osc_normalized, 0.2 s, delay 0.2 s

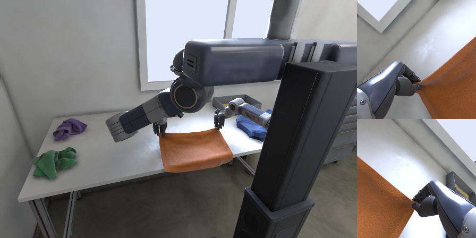R 535 -204 873, 1 1 -100, 100 5 1, 0, tips 15 42 123, 22 51 126, 4 49 125, -13 47 121, -28 49 110. L 563 153 875, 1 0 -100, -98 21 -1, 0, tips 15 -41 125, 21 -51 126, 6 -51 126, -12 -47 122, -28 -49 109. Base. Camera -390 439 1491, 83 -33 -46, -35 -93 4

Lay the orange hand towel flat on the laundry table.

[0.138, 0.004, -0.047, -0.002, 0.020, -0.024, 1.00, 0.000, 0.000, 0.000, 0.000, 0.000, 0.000, 0.000, 0.000, 0.000, 0.000, 0.000, 0.000, 0.000, 0.000, 0.000, 0.165, 0.006, -0.048, 0.005, 0.022, -0.016, 1.00, 0.000, 0.000, 0.000, 0.000, 0.000, 0.000, 0.000, 0.000, 0.000, 0.000, 0.000, 0.000, 0.000, 0.000, 0.000, 0.000, 0.000, 0.000]
